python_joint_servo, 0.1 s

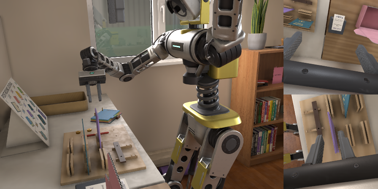R joints 49 32 -39 102 -98 92 -39, 447 -75 221, -1 57 -82, 100 2 0, 30. L joints -22 141 50 83 -44 107 -148, 391 266 527, 0 0 -100, 0 100 0, 110. Torso joints 448. Base. Camera 494 909 504, -24 -93 -27, -97 26 -4
right.servo_j([0.863, 0.557, -0.686, 1.774, -1.711, 1.601, -0.673])
right.gripper.move(0.030)
left.servo_j([-0.391, 2.458, 0.869, 1.447, -0.772, 1.862, -2.581])
left.gripper.move(0.110)
torso.move(0.448)
base.move(0.000, 0.000, 0.000)

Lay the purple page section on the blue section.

right.servo_j([0.825, 0.535, -0.720, 1.758, -1.758, 1.550, -0.691])
